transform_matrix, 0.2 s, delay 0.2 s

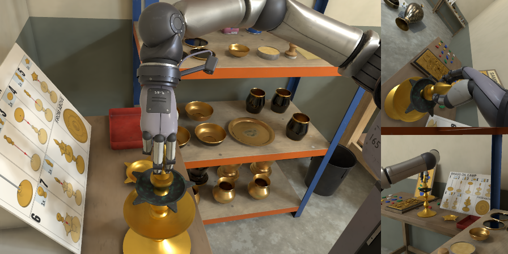R 533 37 247, 1 -2 -100, 1 100 -2, 25, tips 14 21 104, 21 58 105, 4 58 104, -8 35 47. Base. Camera 549 391 578, -12 -79 -60, -99 8 10
matrix: -1.000 0.013 0.007 0.533 0.013 1.000 -0.017 0.037 -0.007 -0.017 -1.000 0.247; gripper: 0.025; thumb: 0.014 0.021 0.104; index: 0.021 0.058 0.105; middle: 0.004 0.058 0.104; ring: -0.008 0.035 0.047
base: 0.000 0.000 0.000

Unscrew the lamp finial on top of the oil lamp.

matrix: -0.814 -0.581 0.002 0.532 -0.581 0.814 -0.004 0.040 0.001 -0.004 -1.000 0.247; gripper: 0.023; thumb: 0.014 0.020 0.104; index: 0.021 0.059 0.106; middle: 0.004 0.058 0.105; ring: -0.008 0.035 0.048
